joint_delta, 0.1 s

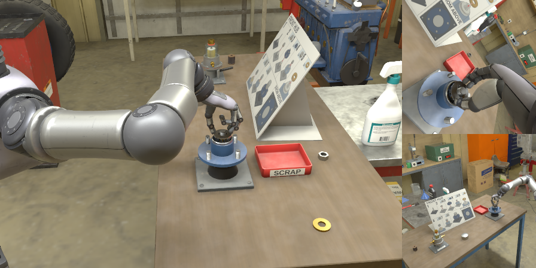R joints 133 70 55 126 68 82 -96, 464 -243 138, 0 0 -100, 87 -49 0, 29, tips 13 17 105, 20 59 105, 5 60 105, -8 33 56. Torso joints 742. Base. Camera -87 -842 619, 54 66 -52, 77 -64 -3

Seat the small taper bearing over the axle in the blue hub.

R494501495502491494506495t500504499i500498500m500498499r500501500 B500500500
